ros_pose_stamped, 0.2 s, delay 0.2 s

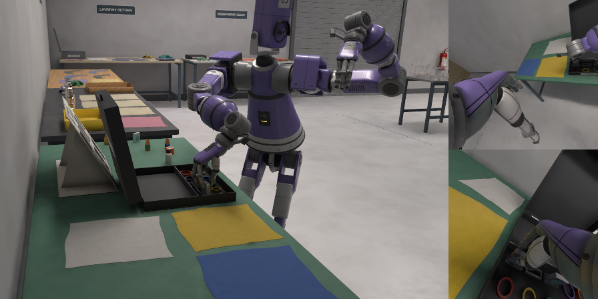R 632 8 56, 5 1 -100, 66 -75 3, 7, tips 15 34 125, 24 56 126, 5 57 125, -10 43 56. L 351 364 383, 0 0 -100, -100 0 0, 96, tips 15 12 123, 21 -106 124, 4 -106 125, -13 -107 122. Base. Camera 1854 599 556, -88 -38 -27, -41 91 3
right_pose: {position: {x: 0.6318, y: 0.0084, z: 0.0556}, orientation: {x: 0.935, y: 0.354, z: 0.025, w: 0.005}}
right_gripper: {position: 0.0071}
right_thumb: {thumb_x: 0.0147, thumb_y: 0.0343, thumb_z: 0.1245}
right_index: {index_x: 0.0244, index_y: 0.0556, index_z: 0.1263}
right_middle: {middle_x: 0.0054, middle_y: 0.0571, middle_z: 0.1254}
right_ring: {ring_x: -0.0102, ring_y: 0.0433, ring_z: 0.0556}
left_pose: {position: {x: 0.3508, y: 0.3642, z: 0.3828}, orientation: {x: 0.707, y: -0.707, z: 0.000, w: 0.000}}
left_gripper: {position: 0.0960}
left_thumb: {thumb_x: 0.0150, thumb_y: 0.0120, thumb_z: 0.1231}
left_index: {index_x: 0.0211, index_y: -0.1057, index_z: 0.1242}
left_middle: {middle_x: 0.0040, middle_y: -0.1062, middle_z: 0.1253}
left_ring: {ring_x: -0.0126, ring_y: -0.1069, ring_z: 0.1215}
base: {forward: 0.0000, left: 0.0000, turn_left: 0.000}

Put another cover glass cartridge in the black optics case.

right_pose: {position: {x: 0.6333, y: 0.0090, z: 0.0536}, orientation: {x: 0.935, y: 0.354, z: 0.025, w: 0.005}}
right_gripper: {position: 0.0000}
right_thumb: {thumb_x: 0.0181, thumb_y: 0.0493, thumb_z: 0.1196}
right_index: {index_x: 0.0226, index_y: 0.0471, index_z: 0.1229}
right_middle: {middle_x: 0.0052, middle_y: 0.0504, middle_z: 0.1224}
right_ring: {ring_x: -0.0102, ring_y: 0.0434, ring_z: 0.0556}
left_pose: {position: {x: 0.3507, y: 0.3643, z: 0.3829}, orientation: {x: 0.707, y: -0.707, z: 0.000, w: 0.000}}
base: {forward: 0.0000, left: -0.0003, turn_left: 0.000}
